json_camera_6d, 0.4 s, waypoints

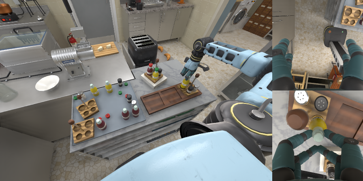R 340 -98 682, 0 61 79, -77 51 -39, 17, tips 19 -15 130, 19 18 131, -19 5 126, -19 -5 126. L -464 150 209, 0 61 79, 87 -39 31, 112, tips 19 66 131, 19 -66 131, -19 -66 131, -19 66 131. Base. Head -30 52. Camera 614, 0 -61 -79
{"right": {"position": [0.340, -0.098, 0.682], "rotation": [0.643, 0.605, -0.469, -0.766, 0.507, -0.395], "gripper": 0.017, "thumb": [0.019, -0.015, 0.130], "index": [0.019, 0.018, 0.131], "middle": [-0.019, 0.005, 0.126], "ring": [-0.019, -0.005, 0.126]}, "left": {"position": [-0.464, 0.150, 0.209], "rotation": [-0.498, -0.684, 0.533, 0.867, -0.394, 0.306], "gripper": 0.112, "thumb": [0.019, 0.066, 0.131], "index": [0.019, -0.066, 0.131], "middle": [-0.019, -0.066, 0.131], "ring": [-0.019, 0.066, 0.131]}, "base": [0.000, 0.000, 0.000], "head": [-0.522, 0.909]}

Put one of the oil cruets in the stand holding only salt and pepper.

{"right": {"position": [0.340, -0.091, 0.692], "rotation": [0.637, 0.608, -0.473, -0.771, 0.502, -0.393], "gripper": 0.002, "thumb": [0.019, 0.004, 0.123], "index": [0.019, -0.013, 0.114], "middle": [-0.019, -0.011, 0.116], "ring": [-0.019, 0.012, 0.116]}, "left": {"position": [-0.465, 0.150, 0.209], "rotation": [-0.499, -0.685, 0.532, 0.867, -0.395, 0.305], "gripper": 0.112, "thumb": [0.019, 0.066, 0.131], "index": [0.019, -0.066, 0.131], "middle": [-0.019, -0.066, 0.131], "ring": [-0.019, 0.066, 0.131]}, "base": [0.000, 0.000, 0.000], "head": [-0.508, 0.902]}
